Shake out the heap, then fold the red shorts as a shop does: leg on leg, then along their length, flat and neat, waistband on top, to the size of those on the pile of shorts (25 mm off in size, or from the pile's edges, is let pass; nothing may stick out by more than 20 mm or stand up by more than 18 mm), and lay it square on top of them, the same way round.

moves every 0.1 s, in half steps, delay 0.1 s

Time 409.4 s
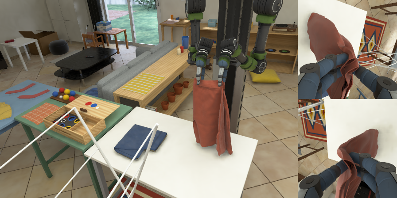C531 R558654539483590459536544582000t500495645i512510648m488511648e573661647 L584651522477587456460450423000t500508645i512492647m488494648e663662598

B483500500
B469500500
B456500501
B446500501
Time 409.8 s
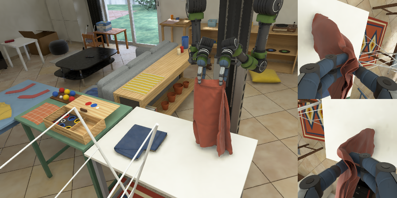C531 R564655547483590459536544582000t500495645i512510648m488511648e579661657 L589651531477587456460451423000t500508645i512492647m488494648e670662608

B439500501
B435501501
R496500497 B434501501
B437500501
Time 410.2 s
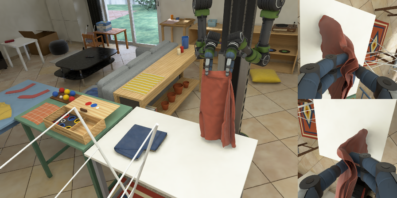C531 R578654569483590459535545582000t500495645i512510648m488511648e590661674 L604650552477587455461450423000t500508645i512492647m488494648e680662624

B443500501
B451500501
B462500500
B474500500
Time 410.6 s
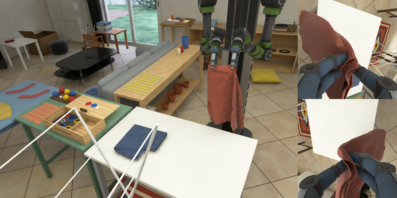C531 R591653589483589459535545582000t500495645i512510648m488511648e605661696 L617650573477586455461450423000t500508645i512492647m488494648e695662648

B488500500
hold
hold
hold
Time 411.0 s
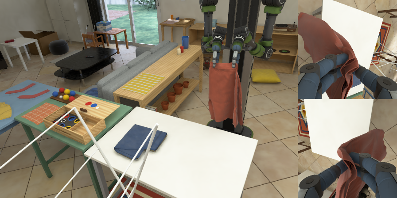C531 R592654591483590459535544582000t500495645i512510648m488511648e607661699 L618650574477587456461450423000t500508645i512492647m488494648e697662650

hold
hold
hold
hold
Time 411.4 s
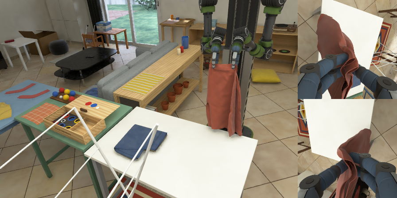C531 R592654591483590459535544582000t500495645i512510648m488511648e606661699 L618651574477587456461450423000t500508645i512492647m488494648e697662650

hold
hold
hold
hold
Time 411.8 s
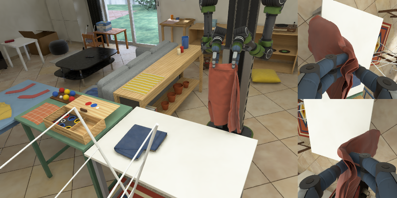C531 R592654591483590459535544582000t500495645i512510648m488511648e607661699 L618651574477587456461450423000t500508645i512492647m488494648e697662650

L503496505
hold
L502498504
hold
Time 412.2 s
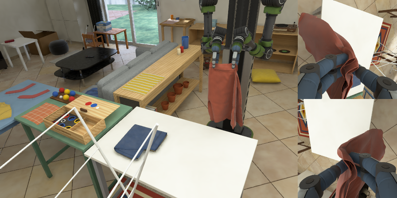C531 R592654591483590459535544582000t500495645i512510648m488511648e607661699 L618650575477587456461450423000t500508645i512492647m488494648e697662650

hold
hold
hold
hold
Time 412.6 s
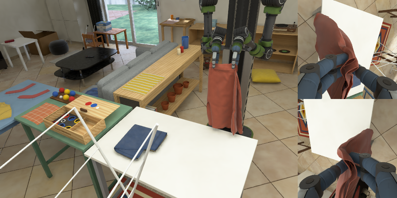C531 R592654591483590459535544582000t500495645i512510648m488511648e607661699 L618651574477587456461450423000t500508645i512492647m488494648e697662650

R502498504
hold
hold
hold
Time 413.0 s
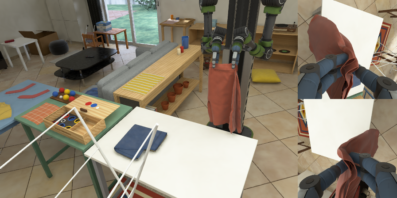C531 R592654591483590459535544582000t500495645i512510648m488511648e607661699 L618651574477587456461450423000t500508645i512492647m488494648e697662650

hold
hold
hold
hold
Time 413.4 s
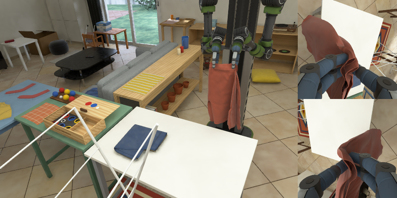C531 R592654591483590459535544582000t500495645i512510648m488511648e607661699 L618651574477587456461450423000t500508645i512492647m488494648e697662650

hold
hold
hold
hold
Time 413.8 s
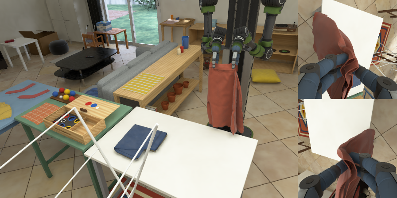C531 R592654591483590459535544582000t500495645i512510648m488511648e607661699 L618651574477587456461450423000t500508645i512492647m488494648e697662650

hold
hold
hold
hold
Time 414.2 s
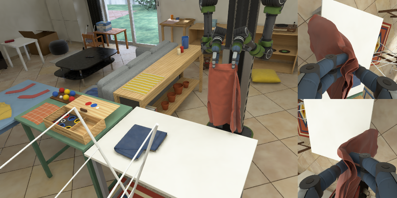C531 R592654591483590459535544582000t500495645i512510648m488511648e607661699 L618651574477587456461450423000t500508645i512492647m488494648e697662650

hold
hold
hold
hold
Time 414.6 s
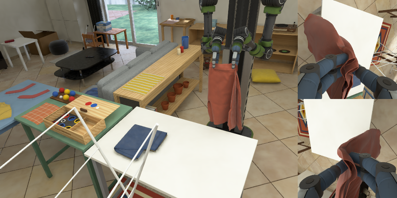C531 R592654591483590459535544582000t500495645i512510648m488511648e607661699 L618651574477587456461450423000t500508645i512492647m488494648e697662650

hold
hold
hold
hold
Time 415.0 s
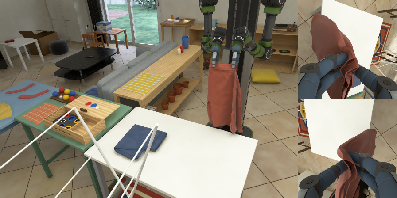C531 R592654591483590459535544582000t500495645i512510648m488511648e607661699 L618651574477587456461450423000t500508645i512492647m488494648e697662650

hold
hold
hold
hold
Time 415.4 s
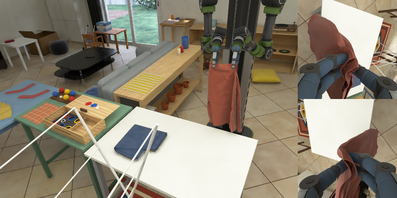C531 R592654591483590459535544582000t500495645i512510648m488511648e607661699 L618651574477587456461450423000t500508645i512492647m488494648e697662650

hold
hold
hold
hold
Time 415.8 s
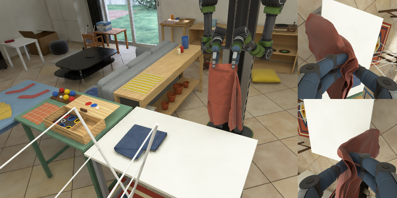C531 R592654591483590459535544582000t500495645i512510648m488511648e607661699 L618651574477587456461450423000t500508645i512492647m488494648e697662650

hold
hold
hold
hold
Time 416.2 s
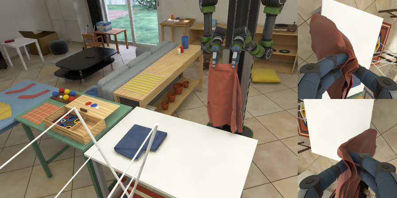C531 R592654591483590459535544582000t500495645i512510648m488511648e607661699 L618651574477587456461450423000t500508645i512492647m488494648e697662650

hold
hold
hold
hold
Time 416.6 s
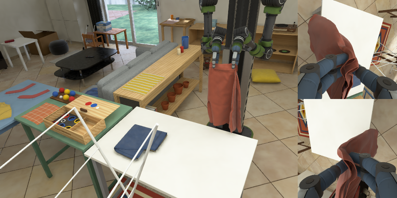C531 R592654591483590459535544582000t500495645i512510648m488511648e607661699 L618651574477587456461450423000t500508645i512492647m488494648e697662650

hold
hold
hold
hold
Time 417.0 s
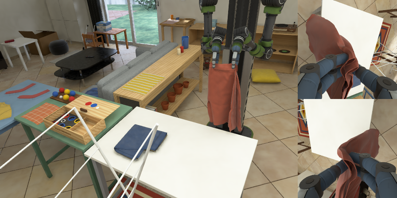C531 R592654591483590459535544582000t500495645i512510648m488511648e607661699 L618651574477587456461450423000t500508645i512492647m488494648e697662650

hold
hold
hold
hold
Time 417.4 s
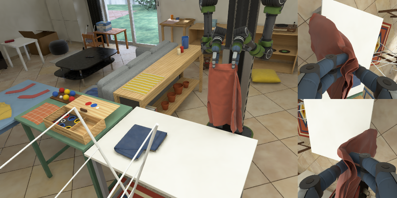C531 R592654591483590459535544582000t500495645i512510648m488511648e607661699 L618651574477587456461450423000t500508645i512492647m488494648e697662650

hold
hold
hold
hold
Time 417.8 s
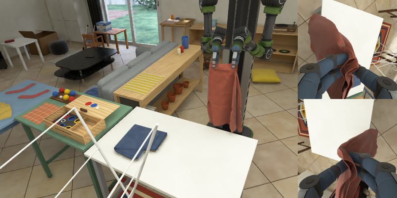C531 R592654591483590459535544582000t500495645i512510648m488511648e607661699 L618651574477587456461450423000t500508645i512492647m488494648e697662650

hold
hold
hold
hold
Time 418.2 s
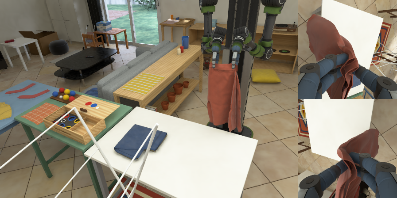C531 R592654591483590459535544582000t500495645i512510648m488511648e607661699 L618651574477587456461450423000t500508645i512492647m488494648e697662650

hold
hold
hold
hold
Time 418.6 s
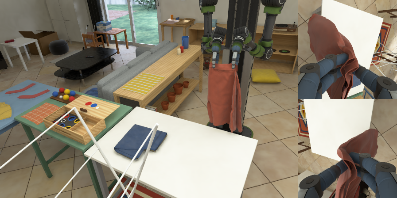C531 R592654591483590459535544582000t500495645i512510648m488511648e607661699 L618651574477587456461450423000t500508645i512492647m488494648e697662650

hold
hold
hold
hold
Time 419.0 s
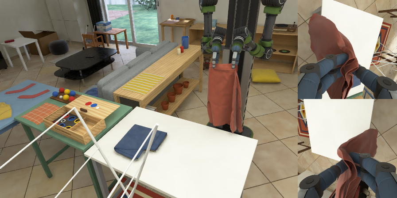C531 R592654591483590459535544582000t500495645i512510648m488511648e607661699 L618651574477587456461450423000t500508645i512492647m488494648e697662650

hold
hold
hold
hold
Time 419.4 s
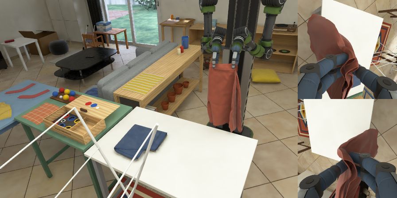C531 R592654591483590459535544582000t500495645i512510648m488511648e607661699 L618651574477587456461450423000t500508645i512492647m488494648e697662650

hold
hold
hold
hold
hold
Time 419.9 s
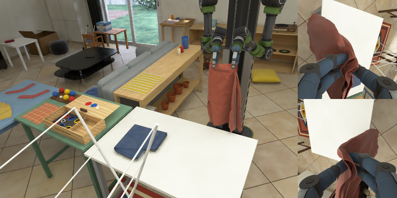C531 R592654591483590459535544582000t500495645i512510648m488511648e607661699 L618651574477587456461450423000t500508645i512492647m488494648e697662650

hold
hold
hold
hold
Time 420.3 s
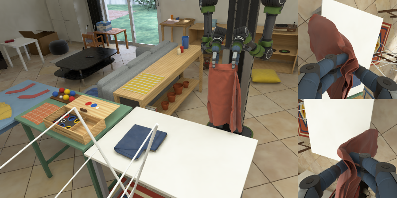C531 R592654591483590459535544582000t500495645i512510648m488511648e607661699 L618651574477587456461450423000t500508645i512492647m488494648e697662650

hold
R510500517504500498500 L513500518504500498500
R522502534508498498500 L522504534507498497500
R533508547514498496500 L534510548513496494500
R536512554517496494500 L536514554514496493500
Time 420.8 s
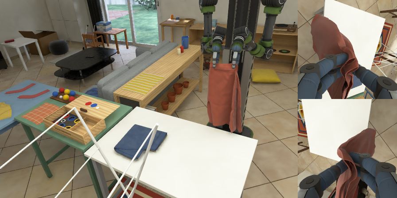C531 R594654593484591461535542584000t500495645i512510648m488511648e607661700 L620651577478588458461452421000t500508645i512492647m488494648e698662651

R534518548519496493500 L534522550515496491500
R530526541519496493500 L530530541515496491500
R524538528515496495500 L526542532514494493500
R520550519514496496500 L522556523513494494500
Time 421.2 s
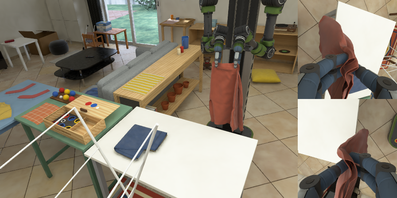C531 R600658601488595470535532588000t500495645i512510648m488511648e607661703 L626656585483592465461461417000t500507645i512492647m488494648e702662654

R516566515510496498500 L520570519511494495500
R515578513509496496500 L517582517509494496500
R511588510507496497500 L515588513507494497500
R510590507507496497500 L511592508507494497500
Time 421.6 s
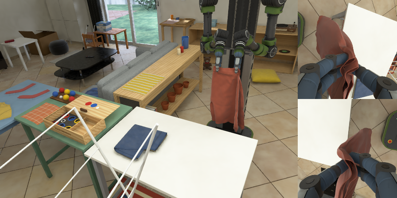C531 R602670602491596475533527590000t500495645i512510648m488511648e607662708 L628668587487594470463467413000t500507645i512492647m488494648e709661657

R506588504507496497500 L508592503507494497500
R504584500507496497500 L506590499507496497500
R503582496508498498500 L504586498507496497500
R500580496508498498500 L504582498507498497500
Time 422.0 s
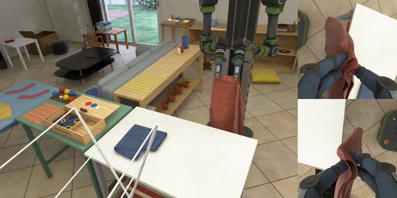C531 R603682602493597478532523592000t500495645i512510648m488511648e606662711 L629681587489596473464470411000t500507645i512492647m488494648e712661659

R500576496508498498500 L503580496507498497500
R499572494507498497500 L503576496508498498500
R498568492507498497500 L502572495508496498500
R498564490507498497500 L501566493508496498500
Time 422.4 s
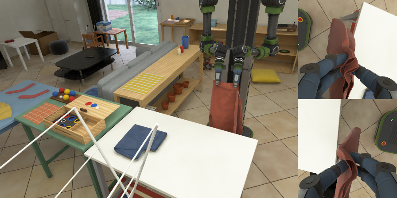C531 R603694601494598483532518593000t500495645i512510648m488511648e606662711 L629693586491597477465475410000t500507645i512492647m488494648e713661660

R497558488 L498560490
R497550488505500497500 L498554490505498497500
R497534493 L497538495
R499518498502500499500
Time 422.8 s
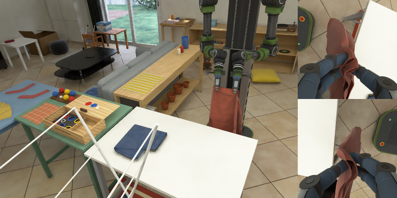C531 R602704599496599486531514594000t500495645i512510648m488511648e606662709 L629704585492598480466479408000t500507645i512492647m488494648e711661659

hold
hold
hold
hold
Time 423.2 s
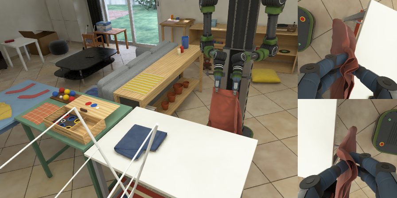C531 R602705599496599487531514594000t500495645i512510648m488511648e606662709 L629705585493598481466479408000t500507645i512492647m488494648e711661659

hold
R500502500 L501500502
R501510502e499512498 L501510502e500512500
R501524502e499526498 L501524502e500528500
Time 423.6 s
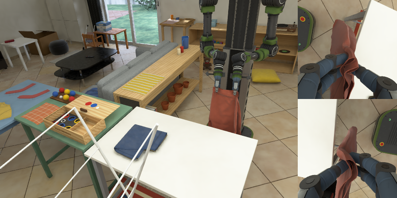C531 R602705599496599487531514594000t500495645i512510648m488511648e606662709 L629705584493598481466479408000t500507645i512492647m488494648e711661659

R501542502e500544500 L501542502e500544500
R501556502e500554500 L501556502e500554500
R501568502e500558500 L501566502e500558500
R499566503e500558500 L501564502e500558500
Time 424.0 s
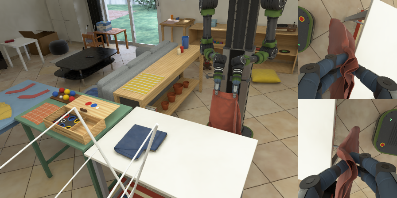C531 R602712599496599487531514594000t500495645i512510648m488511648e606667709 L629712585493598481466479408000t500507645i512492647m488494648e711666659

R499562503e500558500 L501562502e500558500
R499556503e500558500 L501558502e500558500
R502556504e500558500 L501556502e500558500
R502556504e500558500 L501556502e500558500
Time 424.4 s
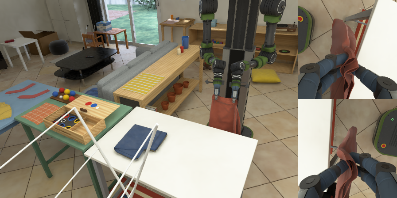C531 R602722599496599487531514594000t500495645i512510648m488511648e606676709 L629722584493598481466479408000t500507645i512492647m488494648e711675659

R501556502e500558500 L501554502e500558500
R501554502e499558498 L501554502e500558500
R501554502e499558498 L501554502e500558500
R501554502e500558500 L501554502e500558500
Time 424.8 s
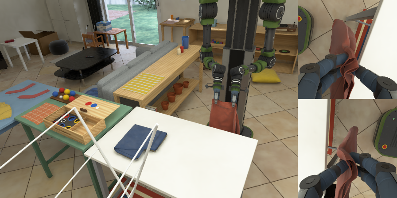C531 R602731599496599487531514594000t500495645i512510648m488511648e606685709 L629731584493598481466479408000t500507645i512492647m488494648e711684659

R501556502e500558500 L501554502e500558500
R501552502e499558498 L501552502e500558500
R499544503e499558498 L501544502e499558498
R499528503e501544497 L501530502e499546498
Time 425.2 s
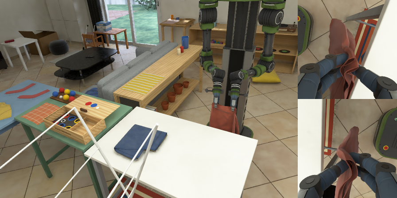C531 R602740599496599487531514594000t500495645i512510648m488511648e606696709 L629740584493598481466479408000t500507645i512492647m488494648e711695659

hold
R501504502
hold
hold
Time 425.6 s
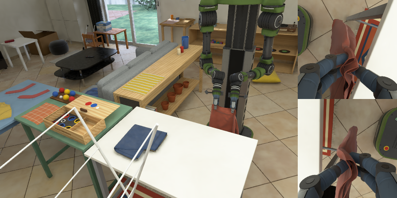C531 R602742599496599487531514594000t500495645i512510648m488511648e606699709 L629742584493598481466479408000t500507645i512492647m488494648e711698659

hold
hold
hold
hold
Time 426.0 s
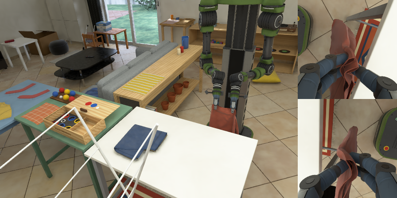C531 R602742599496599487531514594000t500495645i512510648m488511648e606699709 L629742584493598481466479408000t500507645i512492647m488494648e711698659

hold
hold
hold
hold
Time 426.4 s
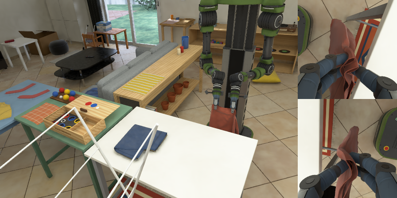C531 R602742599496599487531514594000t500495645i512510648m488511648e606699709 L629742584493598481466479408000t500507645i512492647m488494648e711698659

hold
hold
hold
hold
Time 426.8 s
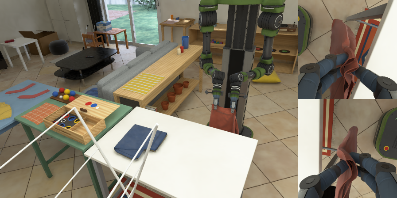C531 R602742599496599487531514594000t500495645i512510648m488511648e606699709 L629742584493598481466479408000t500507645i512492647m488494648e711698659

hold
hold
hold
hold
